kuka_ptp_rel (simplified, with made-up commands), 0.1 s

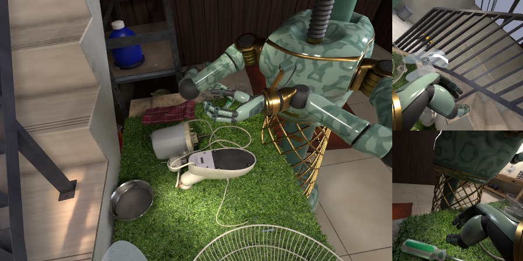R joints 66 28 -54 111 -110 89 -35, 0 -310 83, -48 15 -87, 15 98 9, 22, tips 13 22 105, 18 56 106, 3 58 106. L joints 87 23 99 128 7 60 8, 388 -111 413, 17 -97 17, -97 -13 22, 25, tips 13 -21 105, 18 -58 106, 4 -58 105. Torso joints 472. Camera 730 144 740, -52 -48 -71, -60 79 -10

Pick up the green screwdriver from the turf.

R: PTP_REL {A1 -0.78, A2 0.60, A3 0.97, A4 -0.39, A5 0.77, A6 -1.21, A7 -1.79}
R: GRIP(38.1)
R: SET_index({index_x 0.0, index_y 1.1, index_z 0.0})
R: SET_middle({middle_x -0.2, middle_y 1.4, middle_z 0.2})
L: GRIP(24.4)
